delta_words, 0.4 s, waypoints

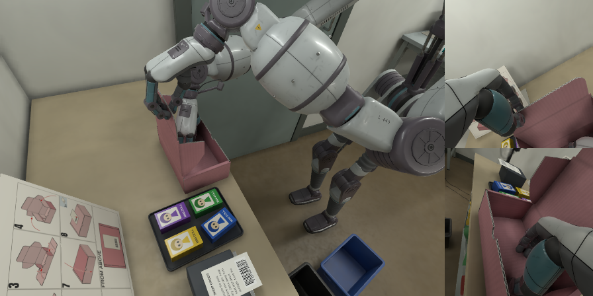R -71 651 579, 0 100 -1, -19 -1 -98, 56, tips 21 19 152, 30 96 154, 5 96 154. L -99 383 459, -9 99 -5, 87 10 48, 0, tips 22 -51 151, 30 -68 153, 5 -69 153. Base. Camera 1474, 5 75 66, 100 -7 0

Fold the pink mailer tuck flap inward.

R right 1 down 8 away 1 tipnear 1 close 1t500500501i500500500m501500500 L right 9 down 8 away 5 tipnear 9 tipleft 16t503476489i499516492m501507497
